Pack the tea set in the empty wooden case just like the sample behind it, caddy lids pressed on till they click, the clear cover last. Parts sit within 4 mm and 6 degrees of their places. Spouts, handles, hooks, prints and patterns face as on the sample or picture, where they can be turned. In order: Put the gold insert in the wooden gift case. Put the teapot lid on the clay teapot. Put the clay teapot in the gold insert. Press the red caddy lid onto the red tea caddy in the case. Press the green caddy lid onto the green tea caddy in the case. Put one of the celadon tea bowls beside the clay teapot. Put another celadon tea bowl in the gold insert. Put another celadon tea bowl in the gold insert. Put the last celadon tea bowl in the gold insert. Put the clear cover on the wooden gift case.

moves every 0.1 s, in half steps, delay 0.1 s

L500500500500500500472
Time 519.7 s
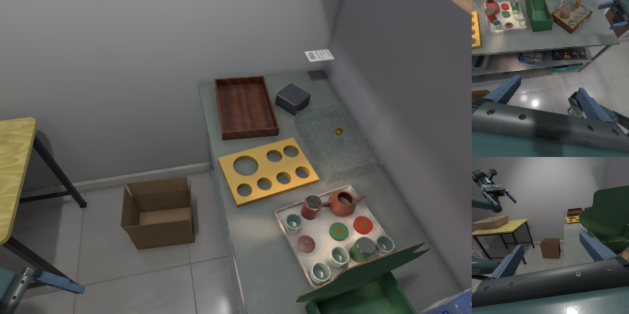C552 R525655204464507593593493536110e477668128 L437638270567574492485503401110e352641311

L498502509500496500500
L494506521499492502500
L490510540500482503500
L484516561501474506500
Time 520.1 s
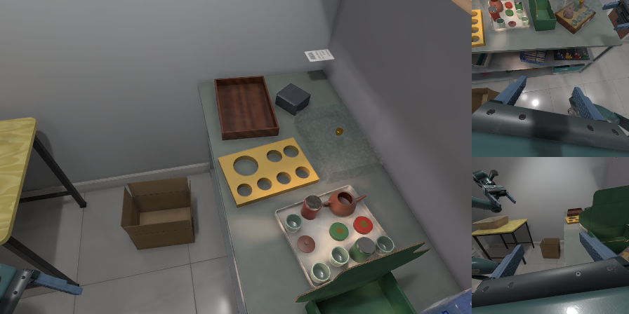C552 R525655204464507593593493536110e477668128 L436638273567574494489502401087e350641311

L478520573501468506500
L472524581498464506500
L470524580498462506500
L467524578498462506500
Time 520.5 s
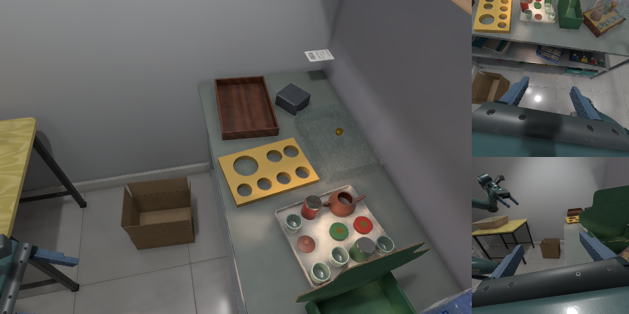C552 R525655204464507593593493536110e477668128 L431643289563577510513502401082e340640311

L465524574498462506500
L460524573497462508500
L458524569497462508500
L456524565498462506500
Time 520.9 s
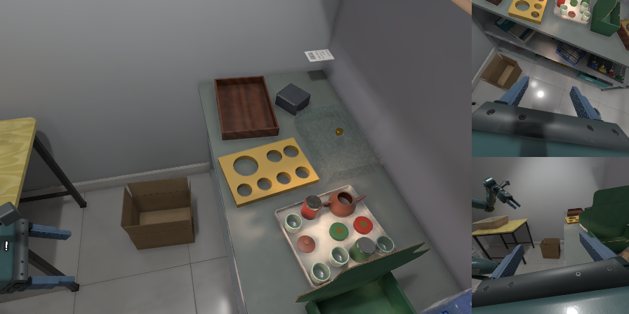C552 R525655204464507593593493536110e477668128 L423648304554580525540501408082e329637309

L453524562498462506500
L450524560496462505500
L449524554495462504500
L446524552494462505500
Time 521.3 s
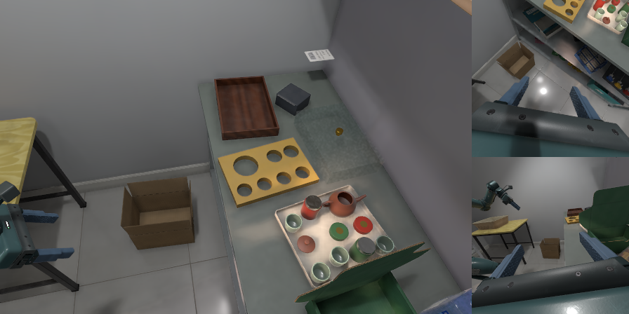C552 R525655204464507593593493536110e477668128 L413653317543583536563501423082e321634306

L443524550495462506500
L440524547496462505500
L438526543495462504500
L437524540493462502500
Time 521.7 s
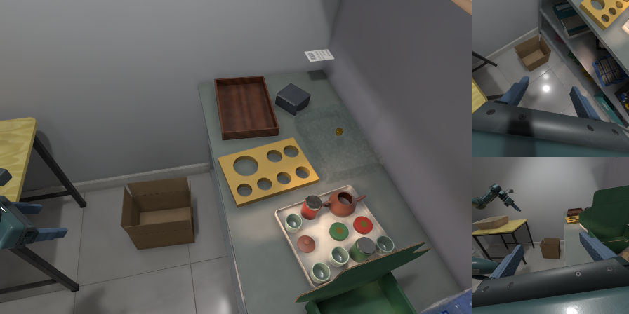C552 R525655204464507593593493536110e477668128 L400658327529585544582501443082e313629303

L434524538493462502500
L433524532493462502500
L430524530493462502500
L427524528493462502500
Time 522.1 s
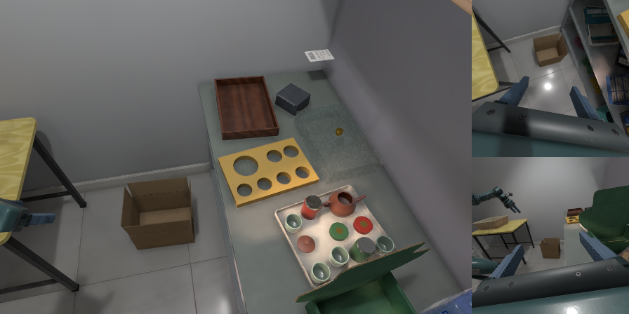C552 R525655204464507593593493536110e477668128 L386663335515588545595500468082e305619300

L425526524493462502500
L422526521492462501500
L420524517492464501500
L419522514493464500500e486442475
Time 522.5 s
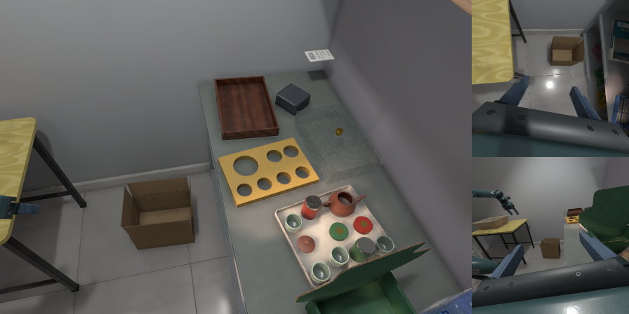C552 R525655204464507593593493536110e477668128 L370668340502590543600500496082e300603296

L422524511493464500500e490452477
L423522510493466500500e496454479
L436518505494472501500e495468484
L456512502497480500500e498478489
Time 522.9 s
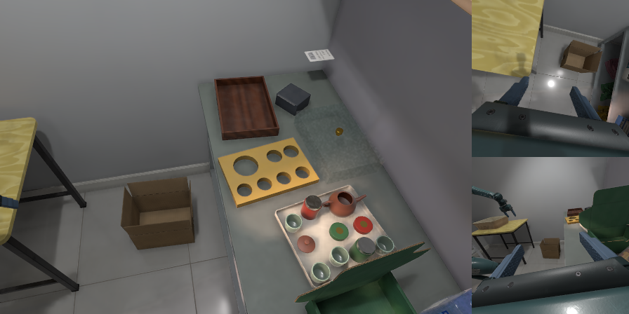C552 R525656204464507593593493536110e477668128 L353673342492592538598500521082e298591291

L476508502498490499500e498488493
L490504500
hold
hold
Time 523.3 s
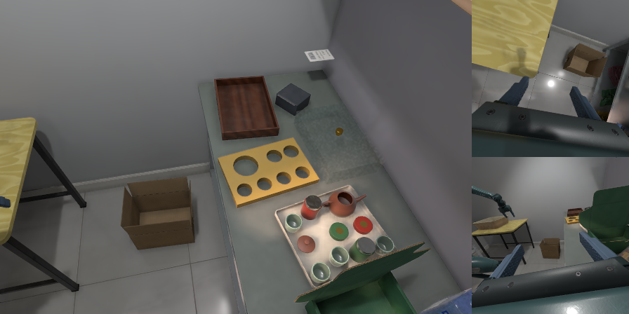C552 R525655204464507593593493536110e477668128 L349674343490593536596500527082e297588289

hold
B503501495
B511502481
B522504463
B532505447
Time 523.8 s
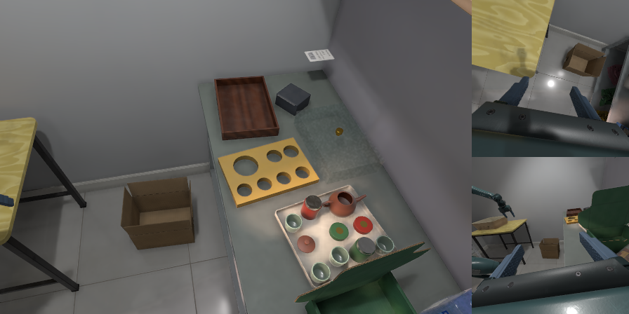C552 R526655203466507594594493534110e476668127 L353674345491593537597500525082e300588292

B538506438
B539505436
B536505441
B529504452
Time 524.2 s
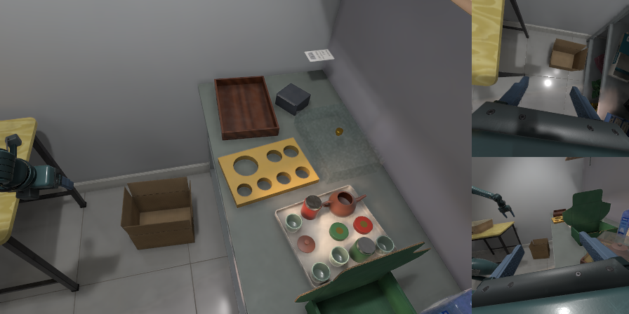C552 R535655191483507598598493518110e473668125 L388674360497593538600500508082e328588317

B519503468
B508502484
L498498499 B506503488
B512507476
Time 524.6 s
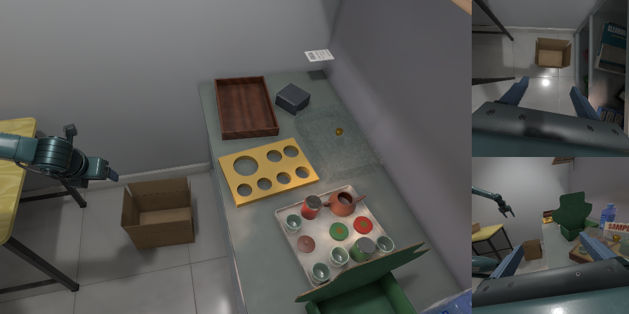C552 R540656183493507600599493507110e471668124 L412674367500593538600500498082e347588330

B523511457
B532515443
B536517436
B535517436
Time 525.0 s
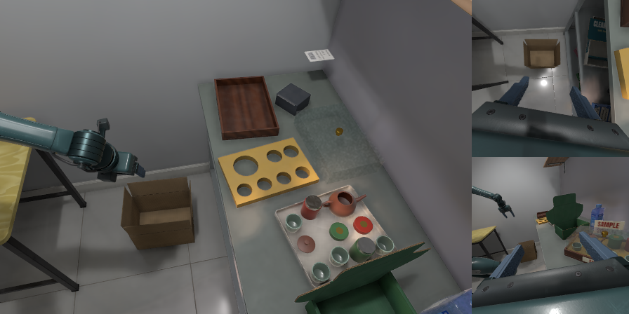C552 R541655175504507600600493496110e467668124 L434674372505593538599500487082e365588343

B531514444
B524511457
B513506475
B505503488
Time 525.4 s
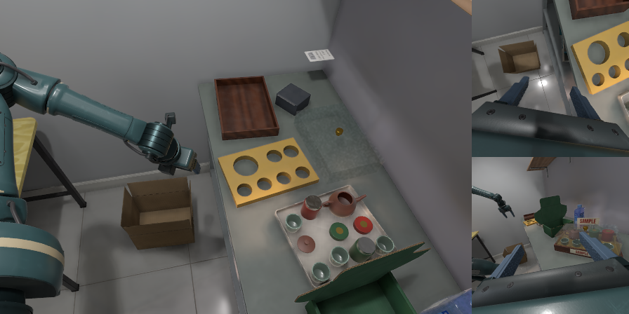C552 R543656165521507598598493480110e460668127 L469674377511593536596500471082e397588359

B506506484
B514514468
B523521450
B529525439
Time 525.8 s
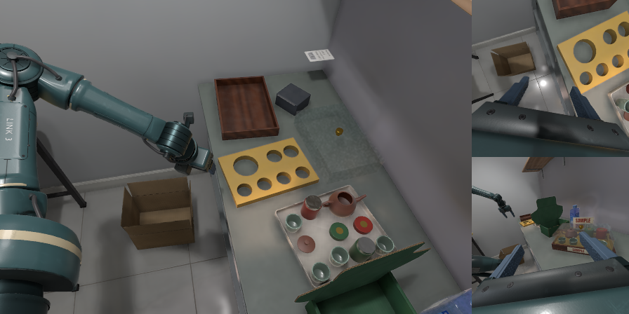C552 R541655161526507596596493474110e457668128 L481674377513592536594500465082e408588364

B531526435
B528525440
B523521449
B515514465
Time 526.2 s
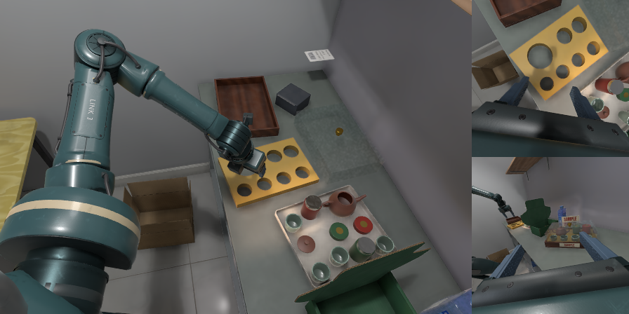C552 R537655153543507590590493457110e448668136 L516674376519593533586500449082e442588377

B507506485
hold
hold
hold
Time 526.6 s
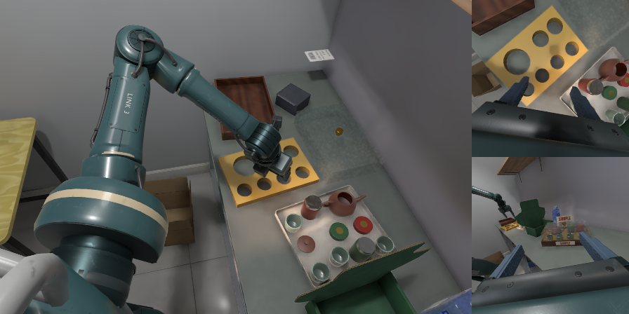C552 R535655150549507587587493451110e445668139 L529674375521593531582500443082e455588380

hold
hold
L500502508500496500500
L500506518498492500500
L501512531497484503500
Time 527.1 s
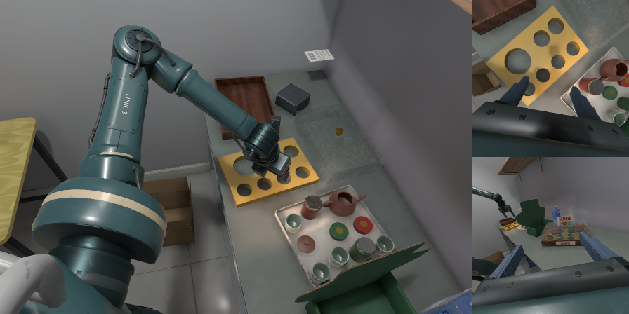C552 R535655150549507587587493452110e445668139 L528674375521593532583500444082e454588380

L501518541497478503500
L500526545497476503500
L500530543499478502500
L501526529498486500500
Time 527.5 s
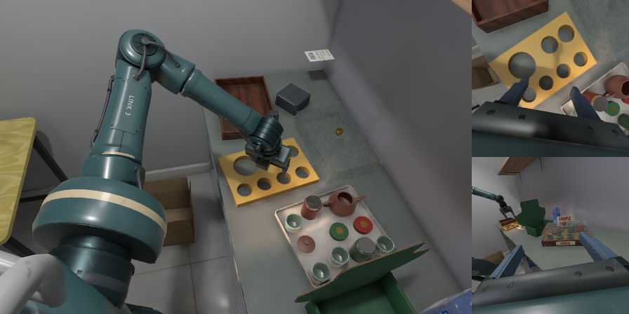C552 R535655150549507587587493452110e445668139 L528678383515594532590500456082e456591380

L501520514500494500500
L501514504500498500500
L500508502500498500500
hold
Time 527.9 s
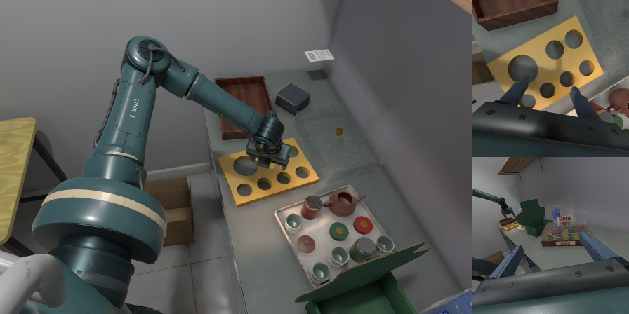C552 R535655150549507587587493452110e445668139 L529682387512594532593500463082e457595381

hold
L500500500
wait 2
L504516507
L506534515
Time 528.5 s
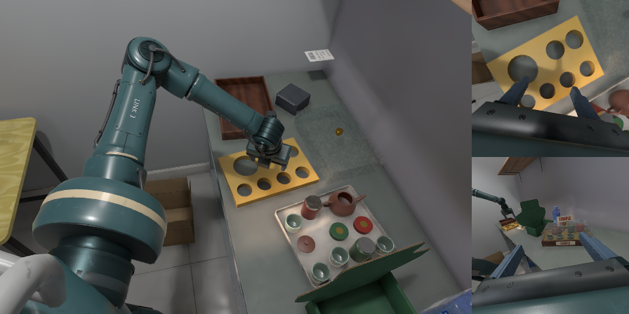C552 R535655150549507587587493452110e445668139 L529683388512594532593500463082e457595381

L507558519
L507572519
L505576513
L504564507
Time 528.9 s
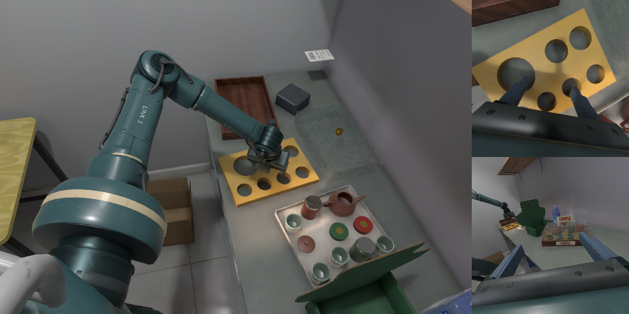C552 R535655150549507587587493452110e445668139 L530696392512594532593501463082e460603382

L502546501
L500528500
L500514498
hold
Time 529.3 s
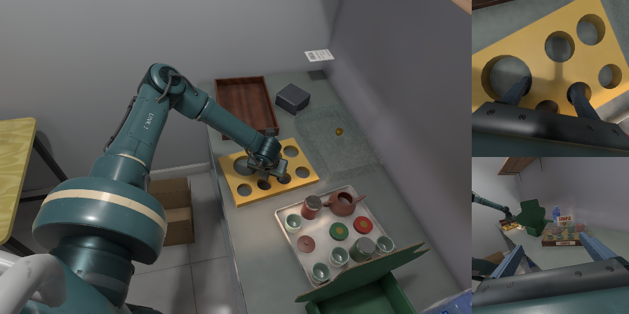C552 R535655150549507587587493452110e445668139 L530705392512594532593501463082e462611382

L500500500
L500498502500500500460
L500498500500500500460
L500500500500500500460
L500500500500500500460
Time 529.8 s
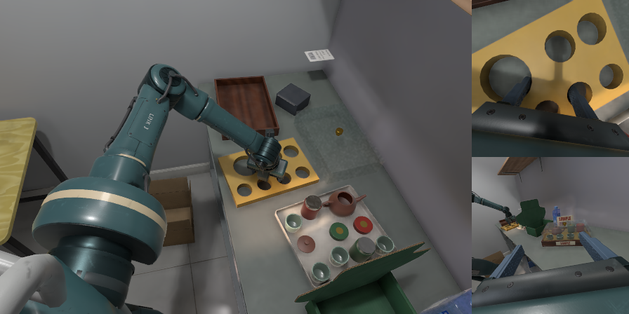C552 R535655150549507587587493452110e445668139 L530705392512594532593501463072e462611382

L500500500500500500490
L500500500500500500490
L500500500500500500490
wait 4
L500484500500502500500
L500464502500504500500
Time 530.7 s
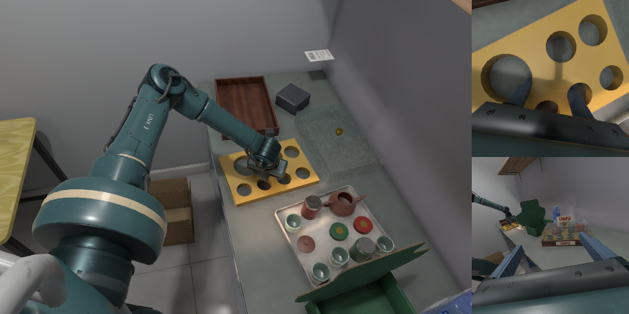C552 R535655150549507587587493452110e445668139 L530705392512594532593501463066e462611382

L497444507500514500500
L492436510500526500500
L491440512500534500500
L489452513500538500500
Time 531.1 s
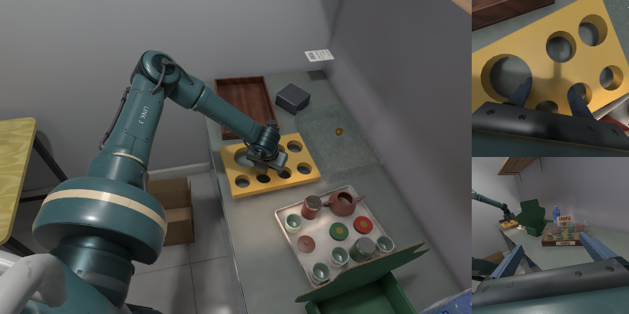C552 R535655150549507587587493452110e445668139 L530695393516594531589501454066e460601382

L489464513500538500500
L489468513500538500500
L491474512500538500500
L489476513500540500500
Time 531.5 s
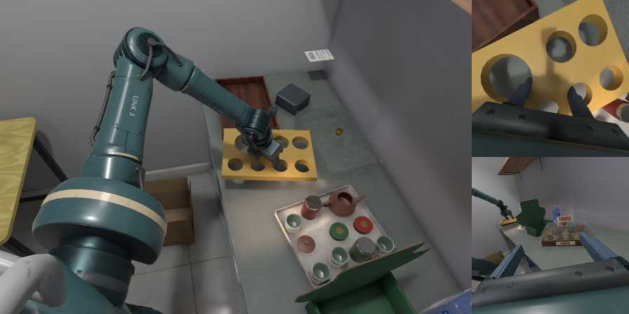C552 R535655150549507587587493452110e445668139 L527686396523594525573501431066e456588380

L489478513500540500500
L489478513500540500500
L491482512500538500500
L489484513500540500500
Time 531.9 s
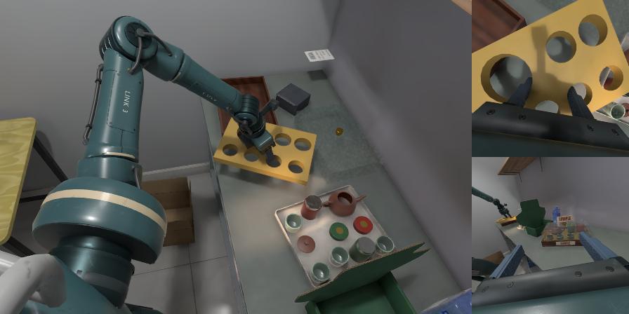C552 R535655150549507587587493452110e445668139 L525681398529594518550501414066e452583378

L488484511500540498500
L488486511500540498500
L488488511500540500500
L488490511500540500500
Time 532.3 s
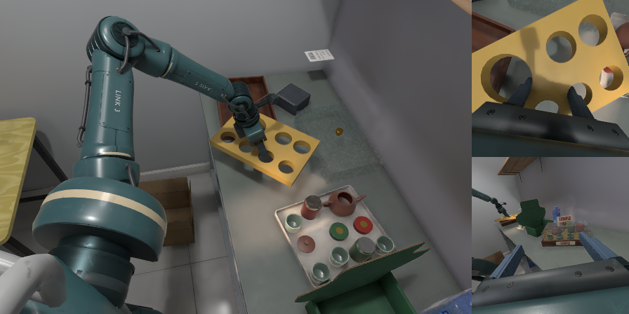C552 R535655150549507587587493452110e445668139 L522678401534594508524500403066e446583378

L488490511500540500500
L488490511502540500500
L488494511502540500500
L489496513500538500500
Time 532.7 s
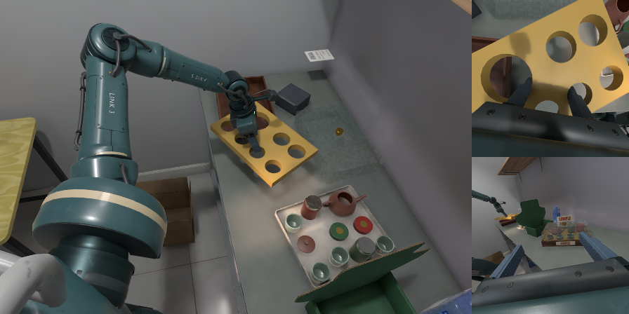C552 R535655150549507587587493452110e445668139 L520676403534594498495500400066e441587378

L488500511500536500500
L488504511500534500500
L492508508500526500500
L493512506500516500500
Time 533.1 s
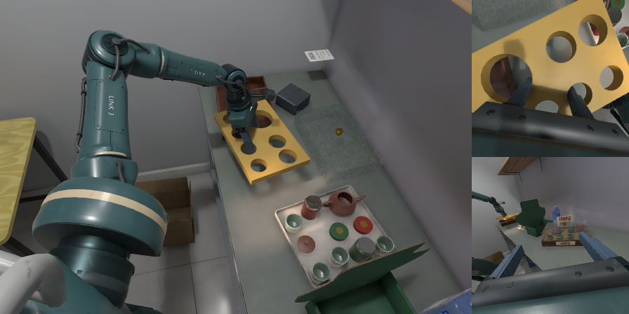C552 R535655150549507587587493452110e445668139 L517676406533594489469500405066e441591379

L496508501502508500500
L498504500
hold
hold
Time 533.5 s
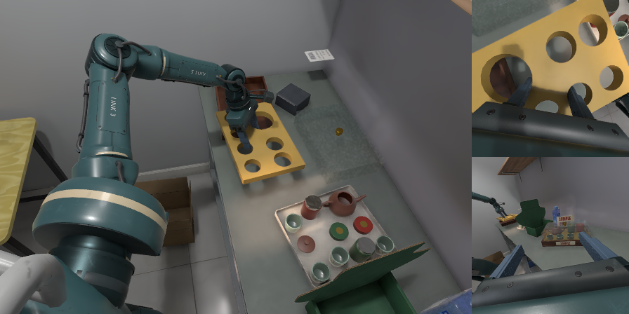C552 R535655150549507587587493452110e445668139 L516678406532594487462500408066e441593380

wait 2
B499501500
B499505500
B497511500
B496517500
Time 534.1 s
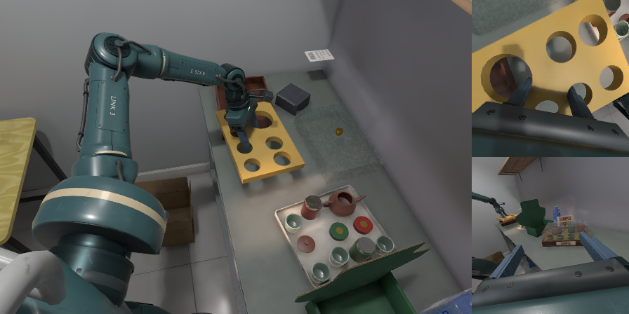C552 R535655152549507587587493452110e445668140 L516677408532594488462501408066e441593381

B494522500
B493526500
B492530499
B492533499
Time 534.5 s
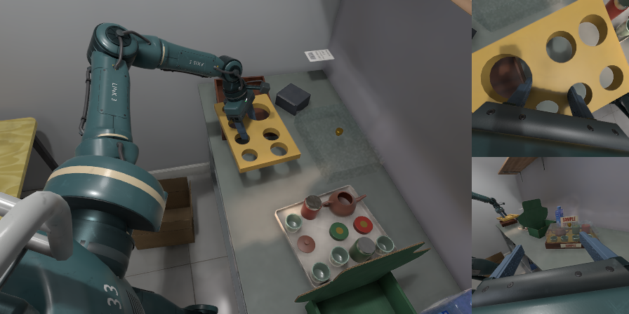C552 R533655162549507587587493452110e444668148 L514678418532594488462500408066e439593389

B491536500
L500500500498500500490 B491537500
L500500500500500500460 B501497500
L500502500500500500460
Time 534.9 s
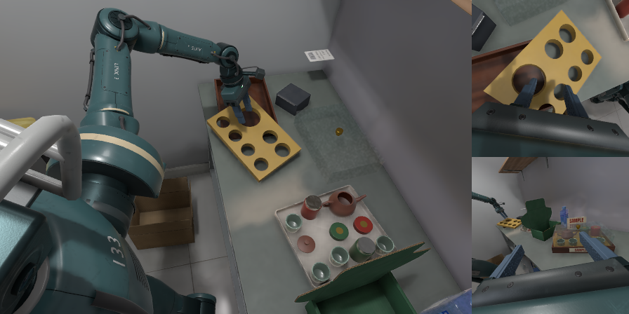C552 R530655177549507587587493452110e441668163 L512678433532594487462500408049e437593405

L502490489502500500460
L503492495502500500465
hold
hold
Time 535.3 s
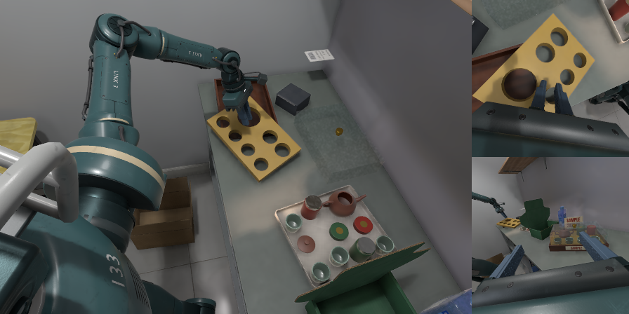C552 R532655169549507587587493452110e442668158 L513678426532594487462500408013e438593399

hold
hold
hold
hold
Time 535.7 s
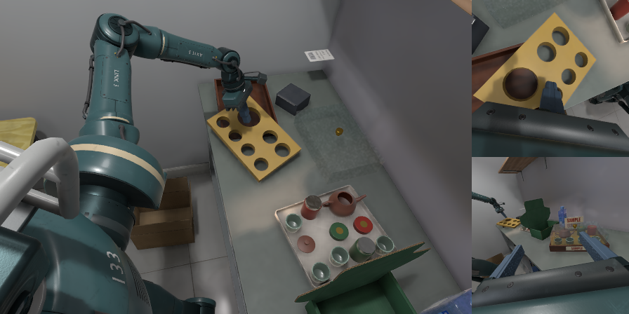C552 R532655170549507587587493452110e442668158 L513678426532594487462500408000e438593399

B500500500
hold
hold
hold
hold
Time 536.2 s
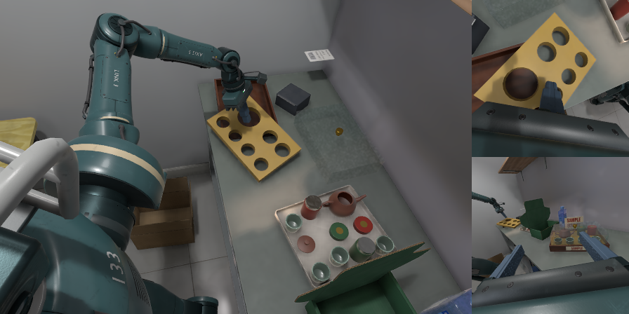C552 R532655170549507587587493452110e442668158 L513678426532594487462500408000e438593399

L500500500500500500540
L500500500500500500540
L500500500500500500540
L500500500500500500540
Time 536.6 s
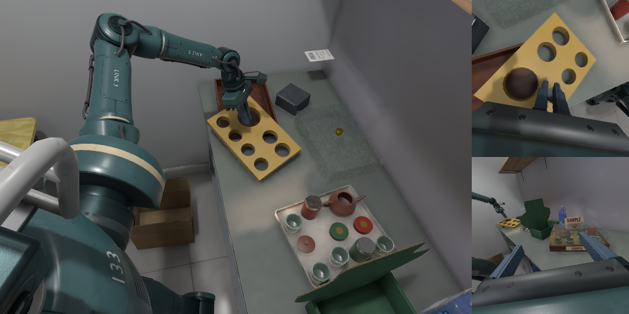C552 R532655170549507587587493452110e442668158 L513678426532594487462500408015e438593399

L500500500500500500540
L500500500500500500540
L500500500500500500540
L500500500500500500536
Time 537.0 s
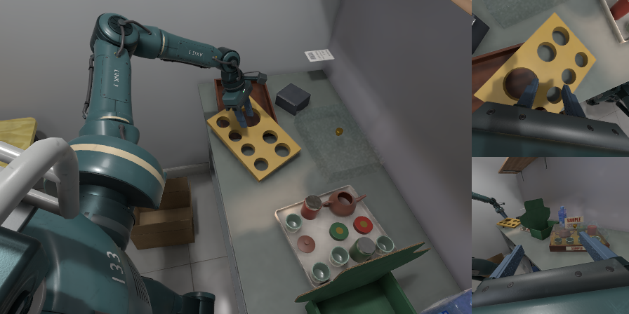C552 R532655170549507587587493452110e442668158 L513678426532594487462500408051e438593399

hold
hold
hold
hold
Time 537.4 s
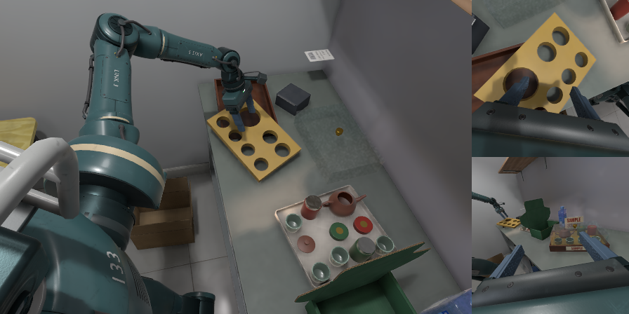C552 R532655170549507587587493452110e442668158 L513678426532594487462500408082e438593399

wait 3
Le492514502
Le486526503
L502498500e484532504
Le484528502
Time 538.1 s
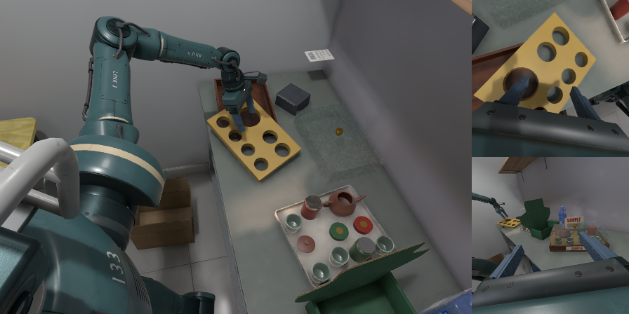C552 R532655170549507587587493452110e442668158 L513678426532594487462500408082e436595400

L502498501e486528501
Le488528501
Le488532501
L500498500502500500500e485530499
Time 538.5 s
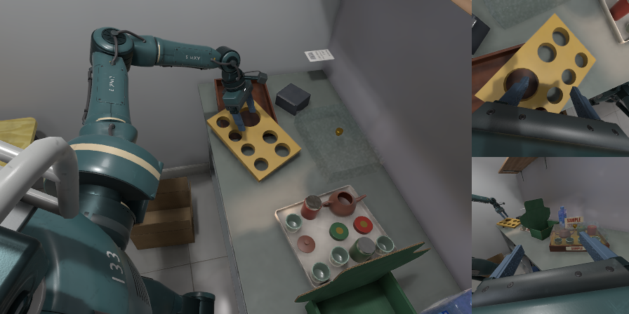C552 R532655170549507587587493452110e442667158 L513678426532594487462500408082e434601400

Le487528499
Le494532499
Re500502502 L500498502e494532499
Le495536497
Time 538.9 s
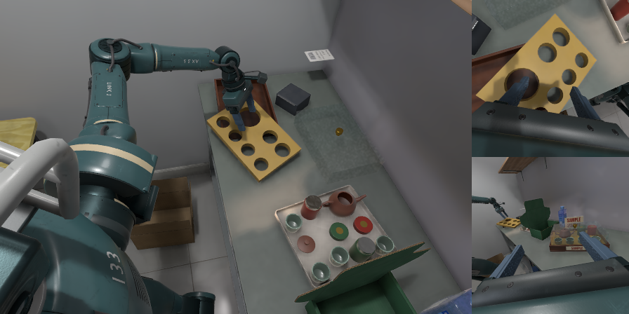C552 R531656170549507587587493452110e442668158 L513678426532594488462501408082e431608400

Le493530497
hold
hold
hold
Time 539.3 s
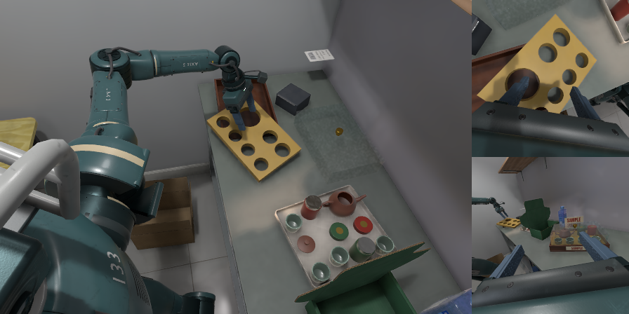C552 R532655170549507587587493452110e442668158 L513678426532594487462500408082e430613400

hold
L502492500500496500505
L502484500500490500500
L502484500500480498500
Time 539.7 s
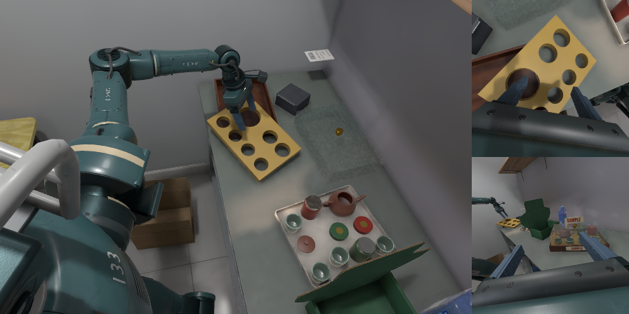C552 R532655170549507587587493452110e442668158 L513677426532594488464500407087e430613400

L504488499500472498500
L505492497500466498500
L507492496500464498500
L505496497500462498500e486500495
